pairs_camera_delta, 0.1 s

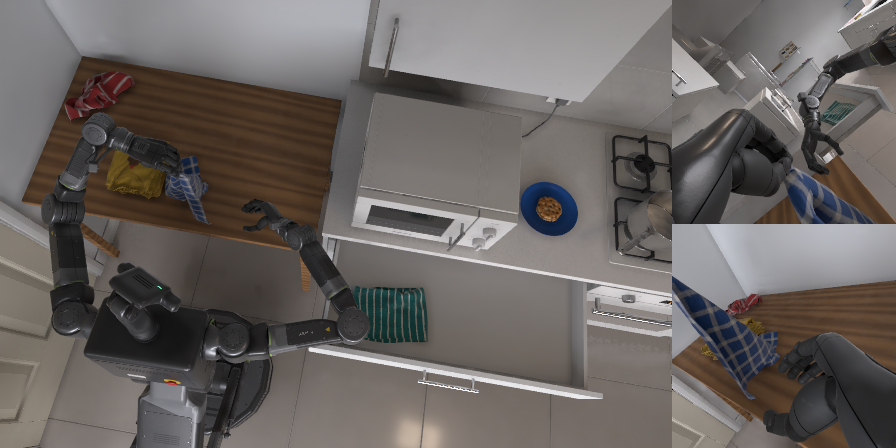R -289 -17 1565, -87 23 43, -8 -94 33, 47, tips 15 16 124, 21 78 125, 4 78 125, -12 78 122, -27 80 109. L -467 -144 1394, 43 42 79, -84 -13 53, 0, tips 15 -51 119, 17 -57 125, 3 -53 124, -12 -49 122, -27 -52 109. Base. Camera 2441, 5 -34 -94

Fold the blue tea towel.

R: position x=+0 y=+0 z=+0 grip=-1 thumb thumb_x=+0 thumb_y=+0 thumb_z=+0 index index_x=+0 index_y=-1 index_z=+0 middle middle_x=+0 middle_y=-1 middle_z=+0 ring ring_x=+0 ring_y=+0 ring_z=+0 little little_x=+0 little_y=+0 little_z=+0 | L: position x=+0 y=+0 z=+0 thumb thumb_x=+5 thumb_y=-21 thumb_z=-13 index index_x=+3 index_y=+21 index_z=-9 middle middle_x=+1 middle_y=+6 middle_z=-3 ring ring_x=+0 ring_y=+0 ring_z=+0 little little_x=+0 little_y=+0 little_z=+0 | base forward=+0 left=+0 turn_left=+0.0
